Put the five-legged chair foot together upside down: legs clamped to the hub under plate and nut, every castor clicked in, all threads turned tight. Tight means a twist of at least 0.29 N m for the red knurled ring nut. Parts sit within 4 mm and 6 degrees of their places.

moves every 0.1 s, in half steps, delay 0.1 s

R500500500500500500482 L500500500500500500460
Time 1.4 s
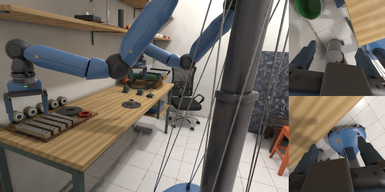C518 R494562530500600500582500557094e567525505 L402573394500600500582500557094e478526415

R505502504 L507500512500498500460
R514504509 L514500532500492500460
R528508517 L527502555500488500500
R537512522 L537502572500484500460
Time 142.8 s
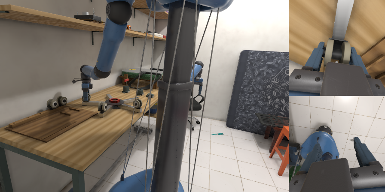C518 R610597591500600500600500497076e564560530 L394613571499600500511500401058e440545508

L499530498
L499516498
L500506500
L500496500
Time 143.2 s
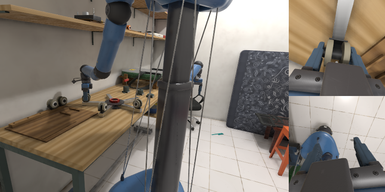C518 R610597592500600500600500497076e564561530 L394613571499600500511500401058e441546507

L500494500
hold
hold
L500498500499500498519
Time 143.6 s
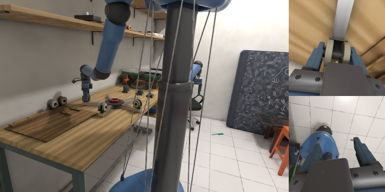C518 R609597592500600500600500497076e564561530 L394613571499600500511500401058e441546506

L500500500
hold
hold
hold
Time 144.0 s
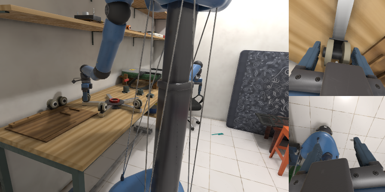C518 R609597592500600500600500497076e564560530 L394613571500600500511500401077e441546507

L500500500500500500500
L502500499
hold
hold
hold
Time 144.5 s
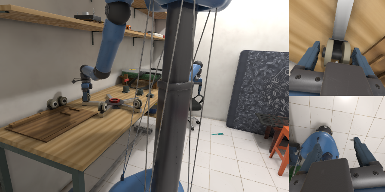C518 R609597592500600500600500497076e564560530 L394613571500600500511500401077e441546507

L500478500
L500454500
L500434500
L496424495500496500500
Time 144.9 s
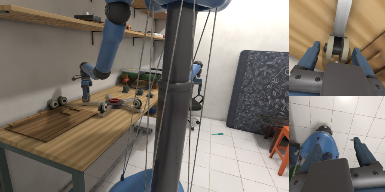C518 R609597592500600500600500497076e564560530 L394607571500600500511500401077e441546506

L479426478500484500500
L459440459500470500500
L436472438498456501500
L421500423497444503500
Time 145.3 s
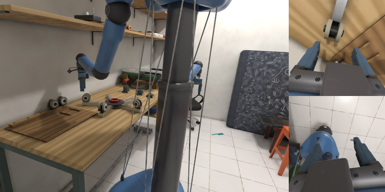C518 R609597592500600500600500497076e564560530 L387592565499600500527501404077e440546505

L415512415497440503500
L415512415500440503500
L416510416500440503500
L417510418497440503500
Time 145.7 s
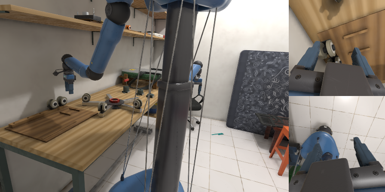C518 R609597592500600500600500497076e564560530 L369594546498600498567500426077e433546498

L424512423497444503500
L431512432497452503500
L451516450497464503500
L470518470498478501500
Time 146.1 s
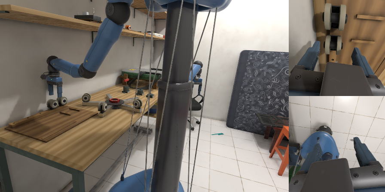C518 R609597592500600500600500497076e564560530 L352598529498600495592500460077e423542493

L489512486498490501500
hold
hold
L500500500
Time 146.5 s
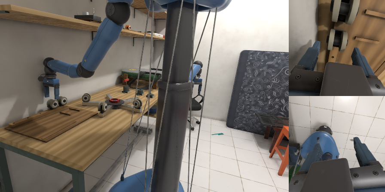C518 R609597592500600500600500497076e564560530 L350599527498600495593500464077e422542493

hold
L500510500
L500526500
L501540502
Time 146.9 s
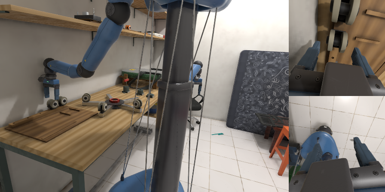C518 R609597592500600500600500497076e564560530 L350602527498600495593500464077e422542493

L500546500
L500544500
L500538500
L500528500
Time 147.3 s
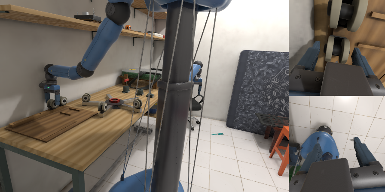C518 R609597592500600500600500497076e564560530 L350611527498600494593500464077e421541493

hold
hold
hold
hold
L500500500502500499460
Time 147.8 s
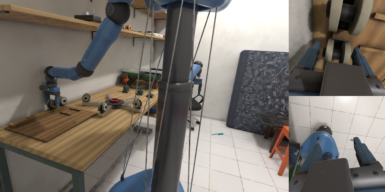C518 R609597592500600500600500497076e564560530 L350613527498600495593500464077e421541493

L500500500502500499460
L500500500500500500460
hold
hold
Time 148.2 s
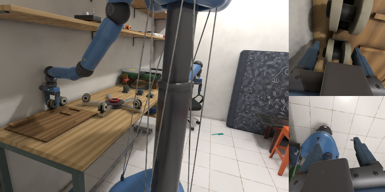C518 R609597592500600500600500497076e564560530 L350614527498600495593500464068e421541493

L502498499500500500460
L500498500500500500490
L500498500500500500490
L500492500500500500490
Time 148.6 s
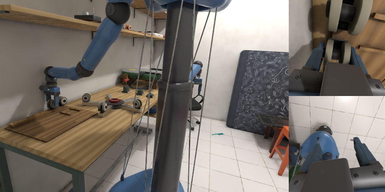C518 R609597592500600500600500497076e564560530 L350614527498600495593500464058e421541493

L500482500
L501470502
L501460502
L501452502
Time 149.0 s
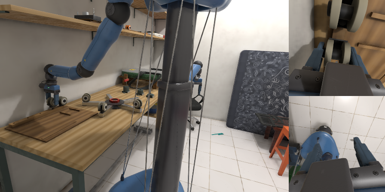C518 R609597592500600500600500497076e564560530 L350609527498600495593500464058e421542493

L501448502500498500500
L509444505500480500500
L522444511500450500500
L531456516502426499500
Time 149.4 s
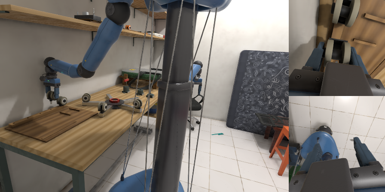C518 R609597592500600500600500497076e564560530 L352597528498600495597500475058e422542493

L536476519502414499500
L539492519500410500500
L539496519501408502500
L536496519503408500500
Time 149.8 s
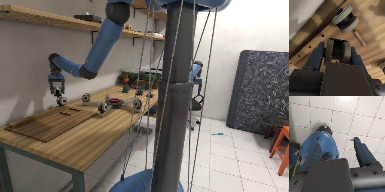C518 R609597592500600500600500497076e564560530 L360593533501600496592500540058e426544494

L536496519503410500500
L536494519500410500500
L539496519500408500500
L538494521501408502500
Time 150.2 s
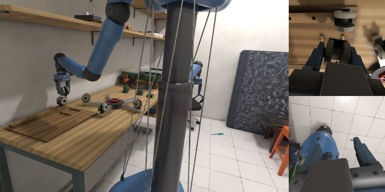C518 R609597592500600500600500497076e564560530 L368592537503600498545500589058e431547493

L538496521501410502500
L536496519501410502500
L536496519500408500500
L536494519498408501500
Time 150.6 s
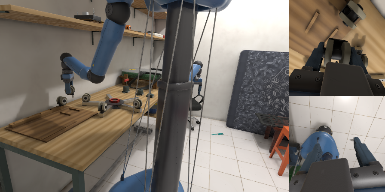C518 R609597592500600500600500497076e564560530 L376591541502600501477500597058e436550493

L536494519498408501500
L538496518500408500500
L536494519501408502500
L535494518498410501500
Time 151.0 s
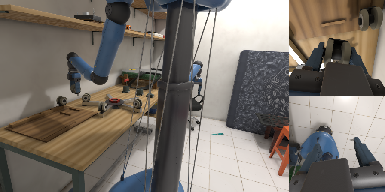C518 R609597592500600500600500497076e564560530 L384590546501600501420500560058e441551493

L538496518498410501500
L536496519500410500500
L535496518500412500500
L530496514500424500500
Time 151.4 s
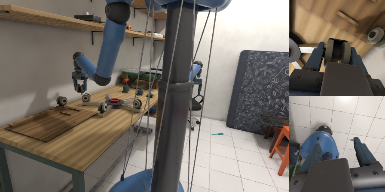C518 R609597592500600500600500497076e564560530 L393589550500600500401500487058e446553494

L522496511499444498500
L514498507499466498500
L505498503500486500500
hold
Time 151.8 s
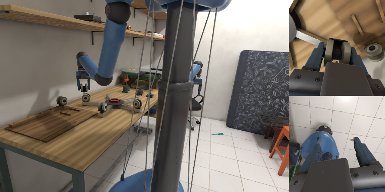C518 R609597592500600500600500497076e564560530 L397589552500600499408500460058e447553494

hold
L500498500500500500500
B503495500
B509487500
B516477500
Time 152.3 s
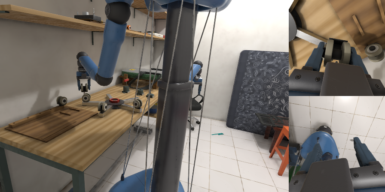C518 R610596593500600500600500497076e565560530 L397589553500600500409500460058e447553495

L504500507 B522468500
B527461500
B531455500
B534451500
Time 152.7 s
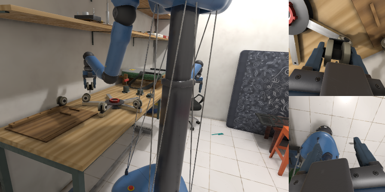C518 R617597610500600500600500497076e571560545 L404589570500600500408500460058e453553510

B536449500
B536448500
B535448500
B534451500
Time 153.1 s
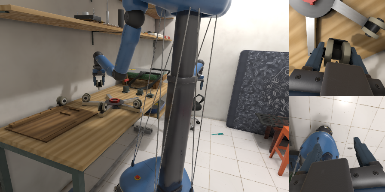C518 R627597636500600500600500497076e581560570 L415589596500600500408500460058e463553535

B532455500
B528460500
B523467500
B517475500
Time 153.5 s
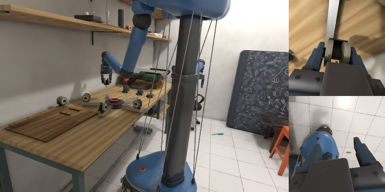C518 R637597658500600499600500497076e591560594 L424589619500600499408500460058e473553558

B511484500
B505493500
hold
hold
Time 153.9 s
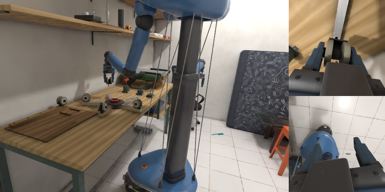C518 R640597665500600499600500497076e594560603 L427589626500600499408500460058e477553567

hold
hold
hold
hold
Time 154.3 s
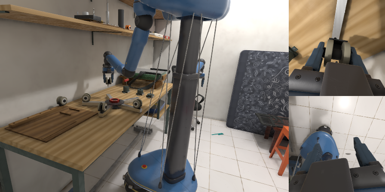C518 R639597664500600500600500497076e594560602 L426589624500600500408500460058e476553567

hold
hold
hold
L499518498
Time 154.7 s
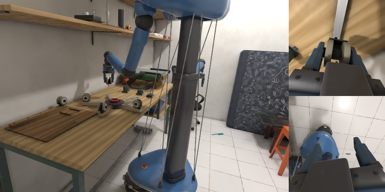C518 R639597664500600500600500497076e594560602 L427589625500600500408500460058e476553567

L500538500501500502500
L502548499
L500550500
L500548500
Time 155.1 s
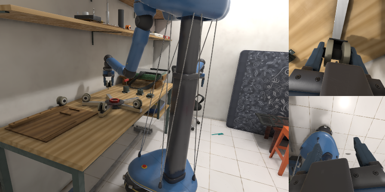C518 R639597664500600500600500497076e594560602 L426598625500600500408500460058e478554565

L502538499
L502520499
hold
hold
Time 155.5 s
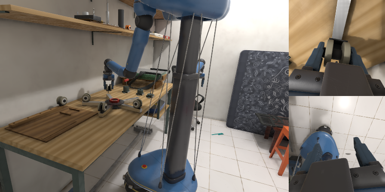C518 R639597664500600500600500497076e594560602 L427605625500600500408500460058e479554564

hold
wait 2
L498502501
L498506504
L498508507
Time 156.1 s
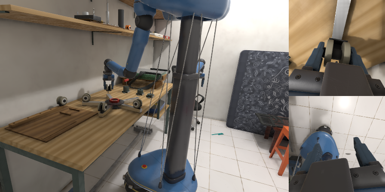C518 R639597664500600500600500497076e594560602 L426605625500600500409500460058e479554564

L498508507
L498508504
L500508503
L498510501
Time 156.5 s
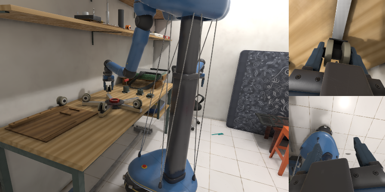C518 R639597664500600500600500497076e594560602 L426607626500600500408500460058e478554565

L500510500
L500508500
L502510499
hold
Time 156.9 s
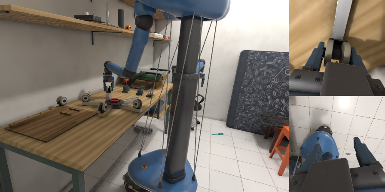C518 R639597664500600500600500497076e594560602 L426610626500600500409500460058e478554565

L500502500
hold
hold
L502508499
L502518499
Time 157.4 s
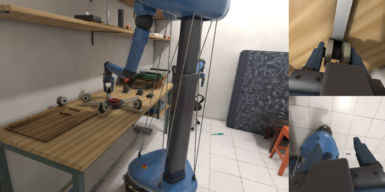C518 R639597664500600500600500497076e594560602 L426610626500600500409500460058e478554565

L500524500
L500524500
L500528497499500498500
L499536498
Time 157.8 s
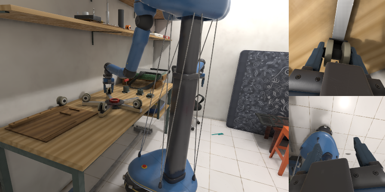C518 R640597664500600500600500497076e594560602 L426613626499600501409500460058e478554565

L499538498
L499534498
L499524498
L499514498
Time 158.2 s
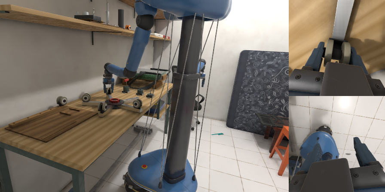C518 R640597664500600500600500497076e594560602 L426613626499600501409500460058e478553566

L502504499
L502494499
L500492500
hold
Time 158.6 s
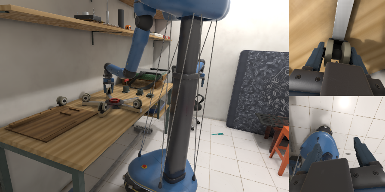C518 R639597664500600500600500497076e594561602 L426613626500600501409500460058e478554565

hold
hold
L500496500499500498519
L500498500
hold
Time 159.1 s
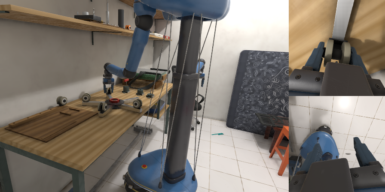C518 R639597664500600500600500497076e594560602 L426613626500600501409500460058e478554565

hold
hold
L502502499
hold
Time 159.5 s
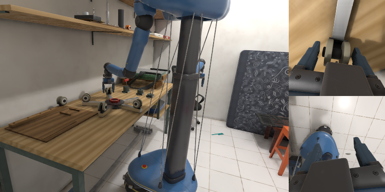C518 R639597664500600500600500497076e594560602 L426613626500600500409500460077e478554566

hold
L502476499
L499450498
L499430498
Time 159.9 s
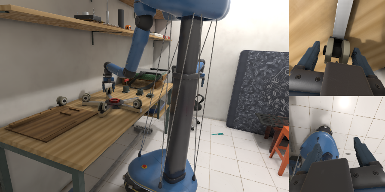C518 R639597664500600500600500497076e594560602 L426610626500600500409500460077e478554566

L496422495500506500500
L480438475500534500500
L462462454500564500500
L449484441500582500500
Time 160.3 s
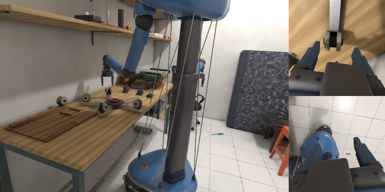C518 R639597664500600500600500497076e594560602 L421595621500600501401500484077e476553565

L445498436500590500500
L444502435502592499500
L447502435502592499500
L447502435500592500500
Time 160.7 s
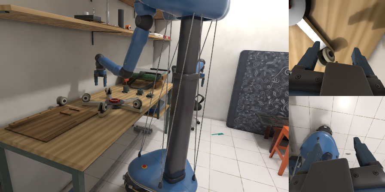C518 R639597664500600500600500497076e594560602 L411594609501600502410500543077e473554561

L445502436500592500500
L445502436500592500500
L445504434500592500500
L445502434499592498500
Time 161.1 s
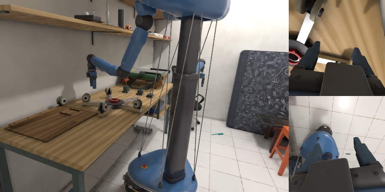C518 R639597664500600500600500497076e594560602 L399595594502600501459500591077e467552557

L445500436499592498500
L447502435499592498500
L447502435500592500500
L445502436500592500500
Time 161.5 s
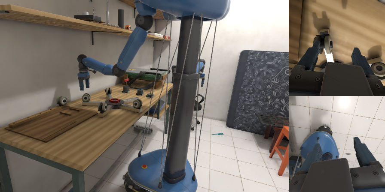C518 R639597664500600500600500497076e594560602 L385596578503600499535500594077e458549553

L444502435497592500500
L444502435497592500500
L445502434499594498500
L447502435500592500500
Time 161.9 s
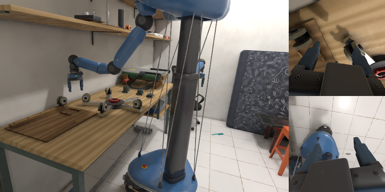C518 R639597664500600500600500497076e594560602 L374596565503600496583500556077e452546551

L445500436498592501500
L445500436498590501500
L449504441498584501500
L462512456498564501500
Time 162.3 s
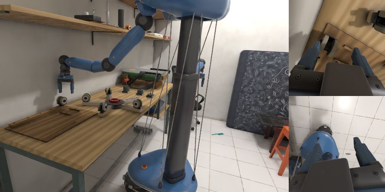C518 R639597664500600500600500497076e594560602 L362597551500600496600500491077e443540546

L474516472498542501500
L487510485498522501500
hold
hold
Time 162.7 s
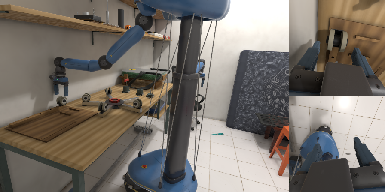C518 R639597664500600500600500497076e594560602 L357600545498600495593500464077e438536543

hold
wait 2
L498500501
hold
hold
